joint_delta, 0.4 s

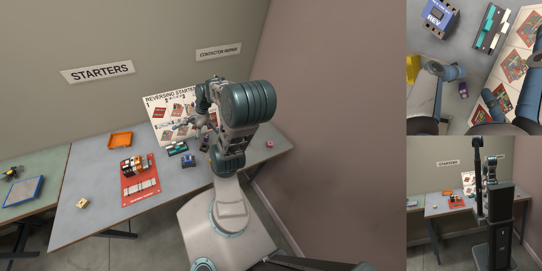R joints 20 -10 -13 136 -17 53 27, 470 -29 122, 7 17 -98, 92 -39 0, 44, tips 0 -32 157, 124 0 138, 0 31 157, -124 0 138. Torso joints 590. Base. Camera 10 132 697, 58 -25 -78, -40 -92 0

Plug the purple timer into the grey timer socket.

R524548509539512431573501t500500500i500500500m500501500r500500500 B500500500
